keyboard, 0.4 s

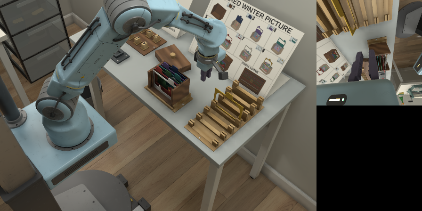R 150 849 832, 0 100 0, -74 0 -68, 15. Camera 1040, -1 77 64, 100 1 0

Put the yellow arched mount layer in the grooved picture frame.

> d72 f22 s29
